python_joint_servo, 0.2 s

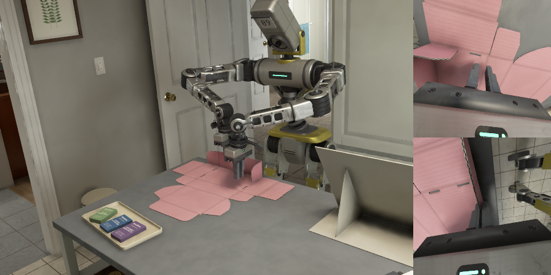R joints 92 28 -112 106 85 -69 -13, 394 -86 912, 0 0 -100, -100 -3 0, 3. L joints 82 20 -94 71 88 -78 -38, 524 80 922, 0 -7 -100, 100 2 0, 15. Torso joints 469. Base. Camera 1630 1032 1561, -67 -67 -31, -68 72 -9
right.servo_j([1.606, 0.489, -1.959, 1.854, 1.491, -1.203, -0.223])
right.gripper.move(0.003)
left.servo_j([1.424, 0.349, -1.648, 1.237, 1.528, -1.354, -0.658])
left.gripper.move(0.015)
torso.move(0.469)
base.move(0.000, 0.000, 0.000)

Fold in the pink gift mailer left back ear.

right.servo_j([1.603, 0.484, -1.961, 1.847, 1.490, -1.203, -0.219])
right.gripper.move(0.000)
left.servo_j([1.401, 0.463, -1.622, 1.205, 1.599, -1.283, -0.825])
left.gripper.move(0.000)
